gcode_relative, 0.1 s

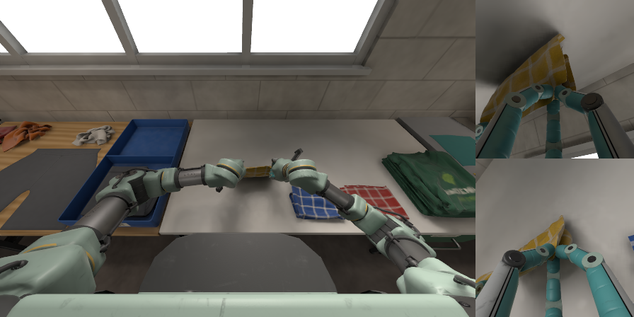R 539 -167 936, 66 12 -74, -66 -39 -64, 2, tips 0 -9 147, 5 6 147, -10 4 147. L 540 3 937, 66 -12 -74, 17 99 -1, 2, tips 0 6 147, 8 -5 147, -8 -7 147. Base. Head 0 49. Camera 105 -1 1502, 66 0 -75, 0 -100 0

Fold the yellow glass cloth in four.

T1 G91 G1 X-9.0 Y-0.1 Z-6.5 A0.0 B0.0 C0.0 S26.7
T2 G91 G1 X-8.0 Y-0.1 Z-5.7 A0.0 B0.0 C0.0 S28.7
